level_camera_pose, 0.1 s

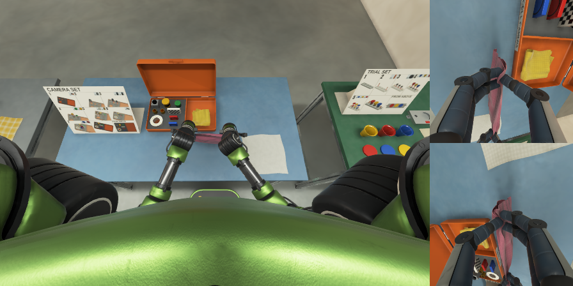R 70 813 354, 2 97 24, -7 24 -97, 0, tips 0 -5 143, 12 6 145, -12 7 145. L -122 812 368, 2 97 24, 3 -24 97, 0, tips 0 6 142, 12 -7 144, -12 -7 145. Base. Head 0 69. Camera 953, 0 93 36, 100 0 0
R517703339502597524493524403000t500500500i500500500m500500500 L469703342502597524503476597000t500500500i500500500m500500500 B500500500 E500500

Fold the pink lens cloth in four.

R518702342501596527493527404000t500507497i500494498m500494497 L470702346502596527503473596000t500496498i500504498m500504498 E500499
